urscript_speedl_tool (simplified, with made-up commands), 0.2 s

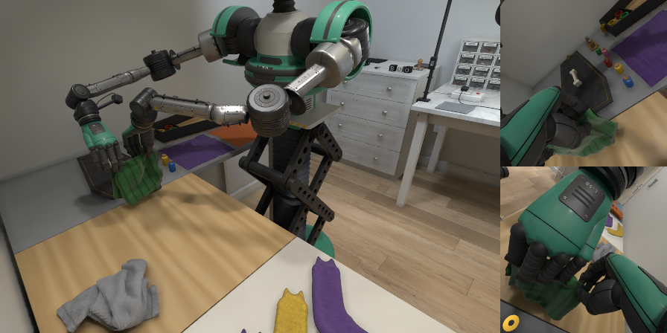R -423 408 750, 2 100 -2, 69 -3 -73, 0, tips 16 45 121, 21 59 125, 4 60 124, -13 57 121, -28 59 109. L -345 409 816, 0 100 0, 70 0 -72, 0, tips 16 -44 122, 21 -59 124, 4 -58 124, -12 -56 122, -28 -57 109. Base. Camera 1330, -2 50 87, 100 5 0

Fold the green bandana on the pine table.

right: speedl(in_tool([0.000, 0.000, 0.000, 0.00, 0.00, 0.00]), a=5)
right: rq_move(255)
right: set_thumb([0.000, 0.000, 0.000])
right: set_index([0.000, 0.000, 0.000])
right: set_middle([0.000, 0.000, 0.000])
right: set_ring([0.000, 0.000, 0.000])
right: set_little([0.000, 0.000, 0.000])
left: speedl(in_tool([-0.001, -0.002, -0.003, 0.00, 0.00, 0.00]), a=5)
left: rq_move(254)
left: set_thumb([0.000, 0.000, 0.000])
left: set_index([0.000, 0.000, 0.000])
left: set_middle([0.000, 0.000, 0.000])
left: set_ring([0.000, 0.000, 0.000])
left: set_little([0.000, 0.000, 0.000])
set_base([0.000, 0.000, 0.00])
